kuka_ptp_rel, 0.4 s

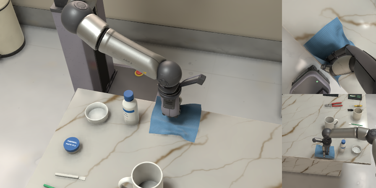R joints 147 80 12 80 -69 -72 79, 407 -447 24, 0 71 -71, 0 -71 -71, 0, tips 14 33 104, 18 45 105, 4 42 102, -11 46 102. Torso joints 664. Camera 586 -1226 995, -23 62 -75, 96 28 -7

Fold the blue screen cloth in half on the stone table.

PTP_REL {A1 -16.46, A2 -5.31, A3 6.54, A4 -17.23, A5 17.90, A6 -2.87, A7 -16.39}
